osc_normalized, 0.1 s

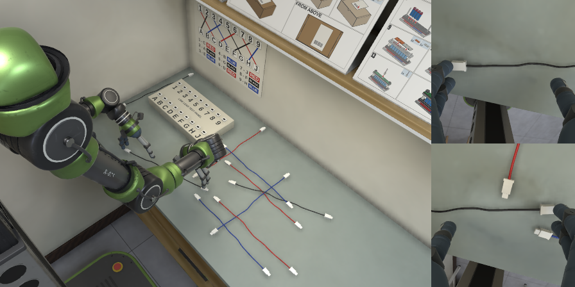R 493 -27 54, -4 13 -99, 32 -94 -14, 122, tips 0 -70 146, 12 69 147, -12 69 146. L 416 199 52, 4 -13 -99, 31 -94 14, 122, tips 0 70 145, 12 -69 147, -12 -69 147. Base. Camera 10 -735 1218, 43 49 -76, 76 -65 0

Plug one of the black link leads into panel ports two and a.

[-0.009, 0.032, -0.023, 0.000, 0.000, 0.000, -0.93, 0.000, 0.000, 0.000, 0.000, 0.000, 0.000, 0.000, 0.000, 0.000, 0.011, -0.029, -0.028, 0.000, 0.000, 0.000, -0.93, 0.000, 0.000, 0.000, 0.000, 0.000, 0.000, 0.000, 0.000, 0.000, 0.000, 0.000, 0.000]
